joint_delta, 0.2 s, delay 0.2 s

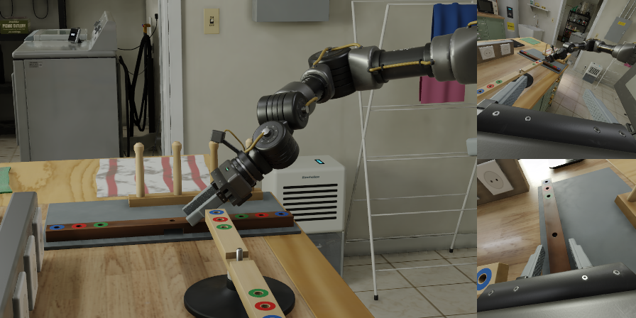R joints 74 54 -91 99 -33 -47 -62, 679 -382 951, 78 -11 -62, -13 -99 0, 48. L joints 37 56 -5 135 -58 20 -88, 423 188 1199, 23 -94 -24, -97 -25 4, 110. Torso joints 769. Camera 1012 909 1389, -30 -92 -24, -95 31 0

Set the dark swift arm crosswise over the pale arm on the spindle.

R484497492489537500477500 L500500500500500500500500
